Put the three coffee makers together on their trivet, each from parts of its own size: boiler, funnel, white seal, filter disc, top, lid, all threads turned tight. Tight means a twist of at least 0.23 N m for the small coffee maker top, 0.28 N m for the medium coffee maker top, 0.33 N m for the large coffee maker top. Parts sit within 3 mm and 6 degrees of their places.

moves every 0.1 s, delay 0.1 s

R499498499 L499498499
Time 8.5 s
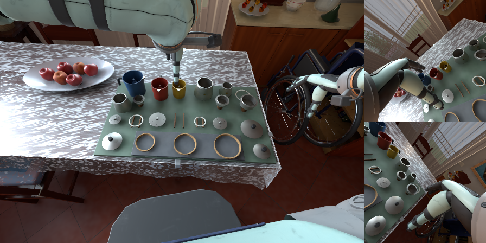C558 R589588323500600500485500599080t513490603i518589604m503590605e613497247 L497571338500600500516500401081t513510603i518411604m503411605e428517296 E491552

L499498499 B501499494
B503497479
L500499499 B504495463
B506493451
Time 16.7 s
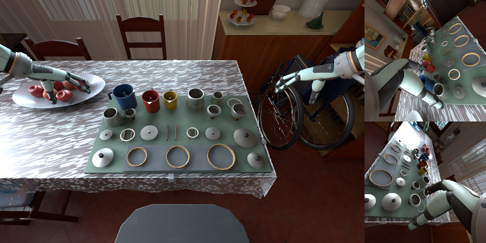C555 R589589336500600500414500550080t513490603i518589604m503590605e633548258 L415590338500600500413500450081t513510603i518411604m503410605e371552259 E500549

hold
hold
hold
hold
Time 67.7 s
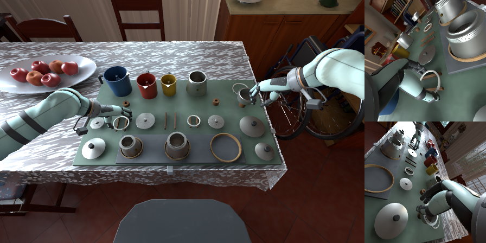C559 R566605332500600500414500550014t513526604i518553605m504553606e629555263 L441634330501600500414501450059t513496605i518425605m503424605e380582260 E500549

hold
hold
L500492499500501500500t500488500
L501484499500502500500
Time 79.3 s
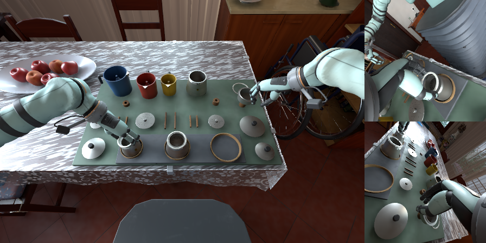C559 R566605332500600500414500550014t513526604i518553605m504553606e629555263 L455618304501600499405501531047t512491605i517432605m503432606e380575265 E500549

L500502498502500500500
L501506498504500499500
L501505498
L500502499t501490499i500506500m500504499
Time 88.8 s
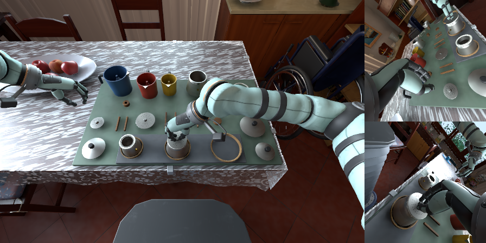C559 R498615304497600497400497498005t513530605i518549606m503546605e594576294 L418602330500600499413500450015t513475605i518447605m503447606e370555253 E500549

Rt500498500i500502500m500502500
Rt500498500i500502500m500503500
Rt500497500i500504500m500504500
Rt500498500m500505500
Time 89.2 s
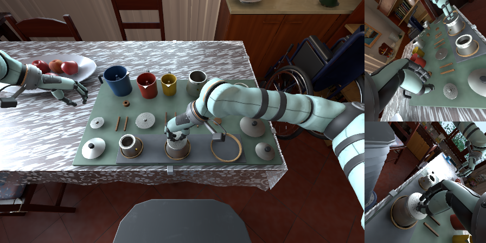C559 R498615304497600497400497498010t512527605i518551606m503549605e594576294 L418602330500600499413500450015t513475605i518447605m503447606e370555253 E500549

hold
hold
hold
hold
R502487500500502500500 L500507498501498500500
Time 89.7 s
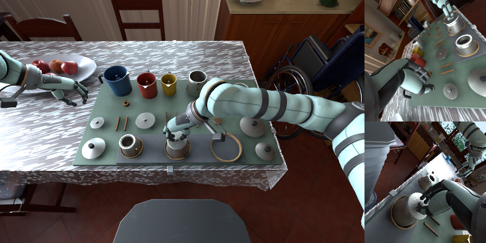C559 R498615304497600497400497498015t512525605i518554606m503553605e594576294 L418602330500600499413500450015t513475605i518447605m503447606e370555253 E500549

R505475501500505500500t500498499i500501499m500502500 L500518498501497499500
R516471507500511500500t500493499i500507499m500507500 L500531498501496498500
R529472515500516499500t500488500i500512500m500513500 L500540498502495498500
R539481521500517499500t500484500i500516500m500515500 L501540498502495498500
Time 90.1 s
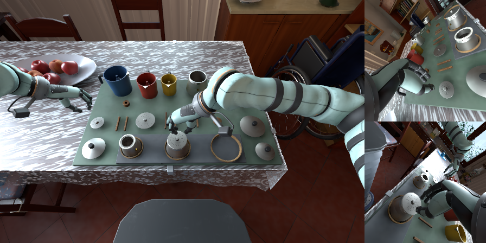C559 R503605307497600498401497510023t512522604i518557605m503557605e598570294 L417613330502600501416502446015t513475605i518447605m503447606e371560252 E500549

R544491524500518499500t500482500i500517500m500517500 L501533499502496499500
R546497526500518499500t500481500i500518500m500518500 L501520499
R547499526501518499500t501482499i500517499m500519500 L501508499
R547499526501518499500t501482497i500517497m500518498 L501501499500500500500
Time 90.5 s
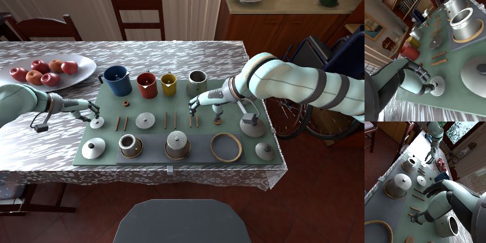C559 R522602318498600499407498537066t512500605i518579606m503579605e612562286 L417625330504600503418505442015t513475605i518447605m503447606e371569250 E500549

R546499525500518499500t500488497
R545499525500518498500
R543500524501517498500i500501499 L500498499
R533504518501514499500
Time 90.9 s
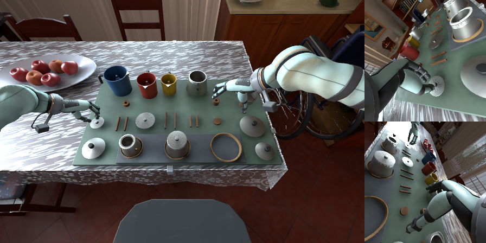C559 R540602328499600499419500558080t513486602i518593603m503593604e621557276 L417626330504600503418505442015t513475605i518447605m503447606e371569250 E500549

R522508511500510499500
R511506505500506499500
hold
hold
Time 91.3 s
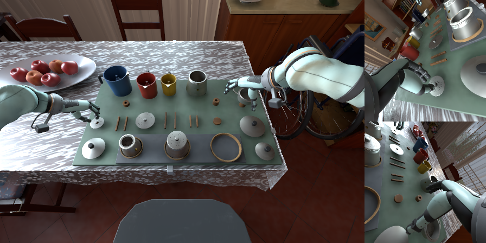C559 R550605334500600499429500571080t512485601i518593602m503593603e624556272 L417626330504600503418505442015t513475605i518447605m503447606e371569250 E500549

hold
hold
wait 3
L500507499
L500515500
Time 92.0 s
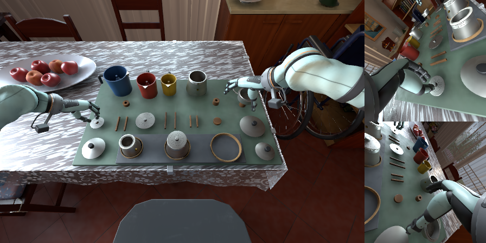C559 R550605334500600500429500571080t512485601i518593602m503593603e624556272 L417626330504600503418505442015t513475605i518447605m503447606e371569250 E500549

L500512500
L501506499
hold
L500499499
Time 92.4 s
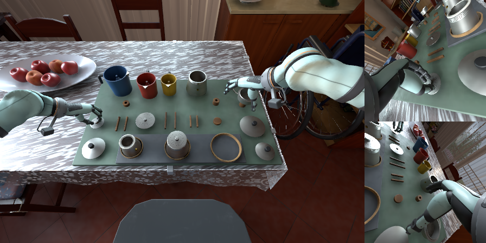C559 R550605334500600500429500571080t512485601i518593602m503593603e624557272 L417631330504600503418505443015t513475605i518447605m503447606e373573250 E500549

hold
Lt500494500i500505500m500506500
hold
Lt500494500i500505500m500506500
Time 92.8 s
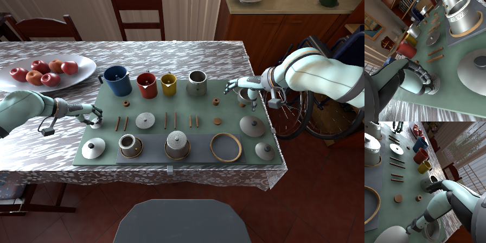C559 R550605334500600500429500571080t512485601i518593602m503593603e624557272 L417631330504600503418505442015t513475605i518447605m503447606e373573250 E500549

Lt500498500m500506500
Lt500500499i500501499m500506499
Lt500495499i499504499m500501499
Lt501491497i499506498m501500499
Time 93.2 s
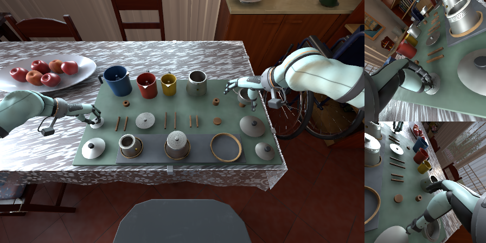C559 R550605334500600500429500571080t512485601i518593602m503593603e624557272 L417631330504600503418505442006t513471605i518450606m503455606e373573250 E500549

Lt500493498i500505499m501498500
Lm500500499
Lm500501499
Lt501495499
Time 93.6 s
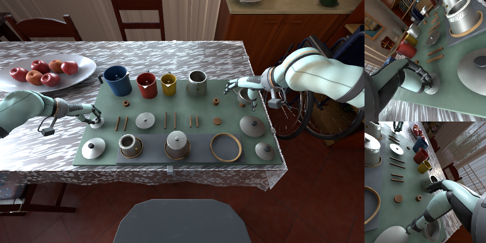C559 R550605334500600500429500571080t512485601i518593602m503593603e624557272 L417631330504600503418505442004t513469604i518450606m504454605e373573250 E500549

hold
hold
L500491499500501500500
L502482498500503500500
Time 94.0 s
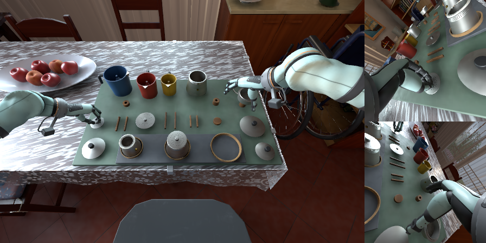C559 R550605334500600500429500571080t512485601i518593602m503593603e624557272 L417631330504600503418505442004t513470605i518451606m504454605e373573250 E500549

L507469495500508500500
L514459490500513500500t501494498i499506498m500501500
L525462482500516500500t501493498
L536471475500517499500t502492498
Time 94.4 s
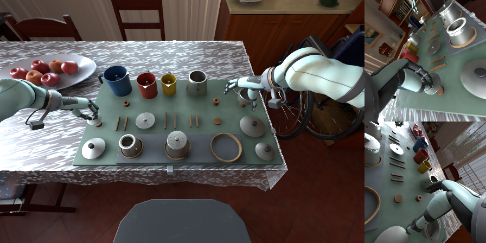C559 R550605334500600500429500571080t512485601i518593602m503593603e624556272 L419621329504600502414505450004t513470605i518451606m504455605e371566251 E500549

L543482471500518499500i499507498
L546491469500518499500
L546496468499518499500
R500499499 L545499469499517500500
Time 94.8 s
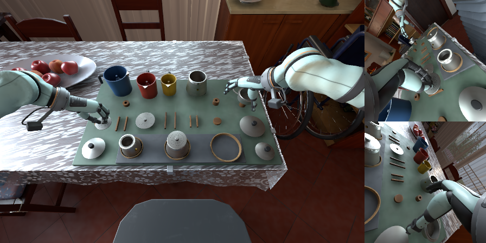C559 R550605334500600500429500571080t512485601i518593602m503593603e624557272 L435611318504600502404505473004t513469605i518451606m503454605e371564253 E500549

L539505473500515500500
L531509479500513499500
L518507488499508499500
L506504495
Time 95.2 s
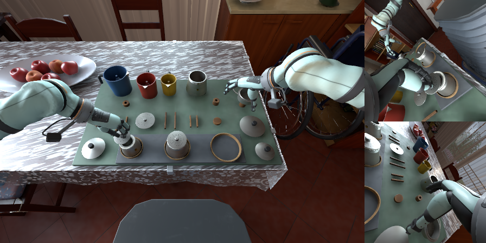C559 R550605334500600500429500571080t512485601i518593602m503593603e624557272 L454613305505600500400505499004t513469605i518451606m503455605e375570259 E500549

hold
L499500499
hold
hold
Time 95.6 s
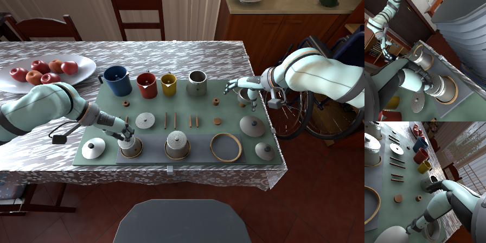C559 R550605334500600500429500571080t512485601i518593602m503593603e624557272 L456615304505600499400505501004t513469605i518451606m503455605e376571259 E500549

hold
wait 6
L499502499497500501500
L499505500494500502500
L500504500495500501500
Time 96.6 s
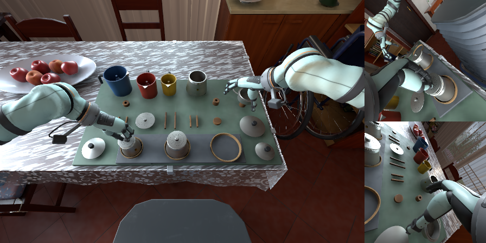C559 R550605334500600500429500571080t512485601i518593602m503593603e624557272 L455616304504600498400505501004t513469605i518451606m503455605e376572260 E500549

L500503499t501494498i500506498
Lt500498499i500502499m500501500
Lt500501500i500499500m500499500
Lt500501500i500498500m500498500
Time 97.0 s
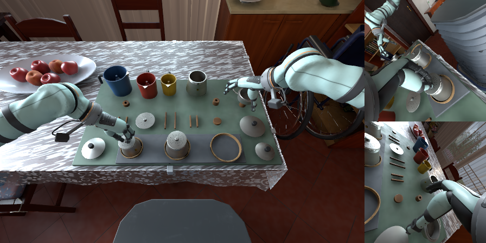C559 R550605334500600500429500571080t512485601i518593602m503593603e624557272 L455618304504600493400504501004t513470605i518451606m503455605e377572261 E500549

Lt500502500i500498500m500497500
Lt500502500i500498500m500497500
Lt500505500i499496500m500494500
Lt500503500i500498500
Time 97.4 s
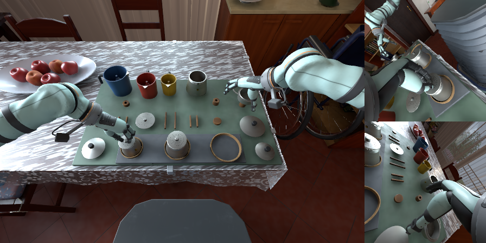C559 R550605334500600500429500571080t512485601i518593602m503593603e624557272 L455617304504600493400504501009t513472605i518448606m503452605e377572261 E500549

Li500499499
Li500501499
hold
hold
R497501496498502504500t500498499i500502499m500502499 L500488500500498500500
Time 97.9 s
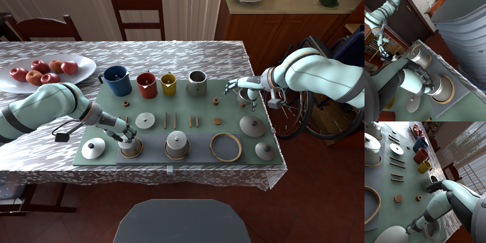C559 R550605334500600500429500571080t512485601i518593602m503593603e624557272 L455617304504600493400504501015t513475605i518447605m503447605e377572261 E500549

R492503492497505509500t500496497i500504497m500504497 L500478503501496501500t500502500i500498500m500498500
R488505487495508514500 L502472514501491501500t500508500i500492500m500492500
R485507485493509517500 L504472527500486501500t500513500i500487500m500487500
R484509484492510519500e502520489 L506481538501484501500t500517500i500484500m500485500
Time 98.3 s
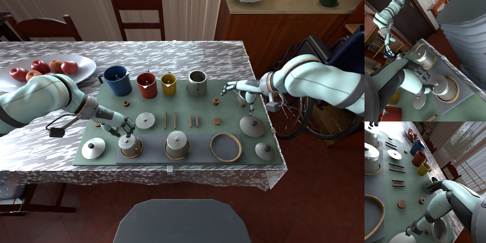C559 R547606332491600497433497574080t512483600i518595601m503596602e625559270 L455612306503600494400503496017t513476605i518446605m503446605e376568263 E500549

R484510484492511519500 L507491545501483501500t500518499i500483500m500483500
R484509483493511519500 L507496548501483501500t500518500i500482500m500482500
R483509483493510519500 L507498548502483501500t500517499i500485500m500481500
R483509482492510519500 L507499547502483501500t500518496i500483496m500481497
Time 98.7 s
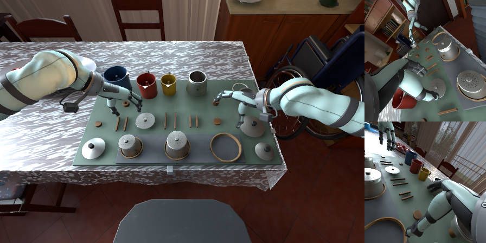C559 R538611324459591489450488586080t512482599i518597599m503597600e626567264 L458605326503600495405501469062t512498605i518423606m503424606e382567273 E500549

R483509482492511518500 L507499547502483502500t500514495i500488495m500487496
R483510482492511518500 L507499548503483502500i500493496
R482511483493510519500 L507499547503483502500t500504498i500495497
R482511482493510519500 L506499548502483502500
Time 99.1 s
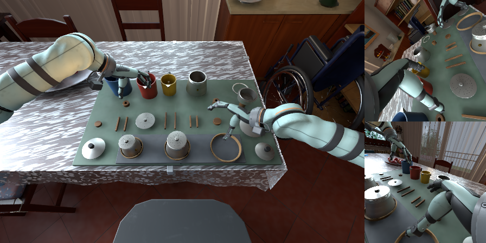C559 R530615317434574487469488594080t512481599i518597599m503597600e625580256 L461605348502600497416500446081t513516601i518409603m503406602e392568284 E500549

R482510482493511519500 L506500546502483501500
R482510482493511519500 L506505538503485501500
R483510482493510518500 L504510528503488502500
R484509484493509516500 L502508515502493501500i500497498
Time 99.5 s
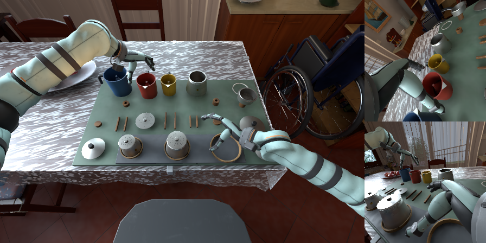C559 R521620309414550493487492599080t512481599i518597599m503597600e618599241 L464606368501600498431499428081t513517600i518408603m503405602e403568294 E500549

R486507486494508513500 L500505504i500497498
R491504491496505509500 L499503500i500497498
R496501496499502504500 Li500497498
Li500497498
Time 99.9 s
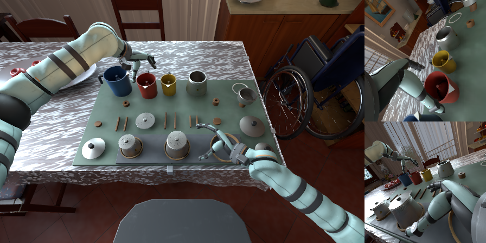C559 R515623304405532499499500600080t512481599i518597599m503597600e609610229 L465609372500600500436500423081t512517600i517408603m503405602e407569296 E500549

R500499499500500500500 L500499499i500497498
hold
hold
Li501496497
Li501496497
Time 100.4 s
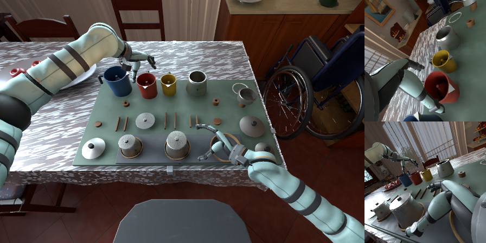C559 R515623304405531500500500600080t512481599i518597599m503597600e608610228 L465609372500600500436500423081t512517600i517409603m503405602e407569295 E500549

hold
Li500497498
Li500497498
Li500497498
Li500497498
Li500497498
L500500499t500496502i500501500m500502501
L500506499i500502500m501500500
L499513499t500490503i500505502m500502501
L500518499t500498501i500498499m500501501
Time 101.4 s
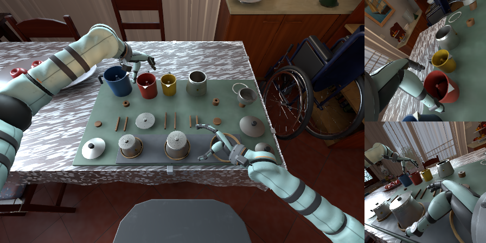C559 R515623304405531500500500600080t512481599i518597599m503597600e608610228 L465611372500600500436500423081t512514601i517412604m504406602e407570295 E500549

L500520499i500496498m500503502
L499514499
L500506499i500496498
Li500496498
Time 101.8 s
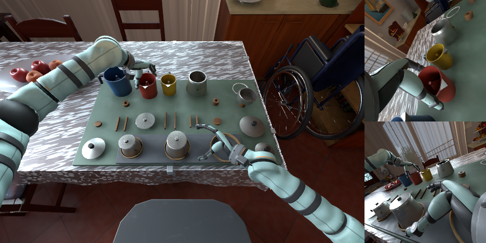C559 R515623304405531500500500600080t512481599i518597599m503597600e608610228 L465618372500600500436500423081t512512603i518412604m504408604e408574294 E500549

L499501498
Li501496498
Lt500494502i500501500m500505501
Lt500488502i500502501m500511501
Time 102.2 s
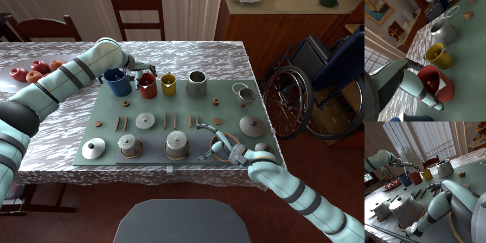C559 R515623304405531500500500600080t512481599i518597599m503597600e608610228 L465619372500600500436500423081t512512603i518409603m504409604e408574294 E500549

Lt500488502m500511501
Lt500503499m500506500
Lt500496501i500504501m500501500
Lt500488502i500509503m500504500
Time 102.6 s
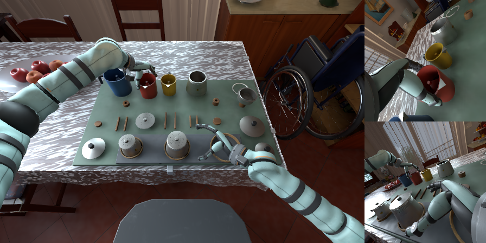C559 R515623304405531500500500600080t512481599i518597599m503597600e608610228 L464619372500600500436500423081t512508604i518410604m504417605e408574294 E500549

Lt501477502i499512503m500506500
Lt501476502i499512503m500507500
Lt500479501i499513503m500508500
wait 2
Lt500480502
hold
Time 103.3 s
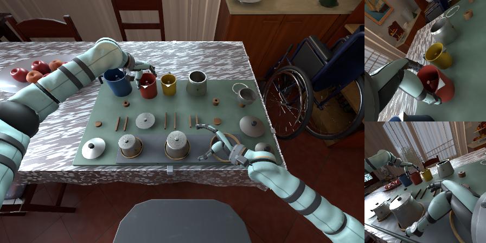C559 R515623304405531500500500600080t512481599i518597599m503597600e608610229 L464619372500600500436500423076t513503604i518412605m503416605e408574294 E500549

R495500499 L500496499t501470500i499518503m500512500
R486503499 L500490499t501466500i499520504m500513501
R479505499 L501479498500501500500m500513500
R476506499 L502467496499503500500t501467499m501514500
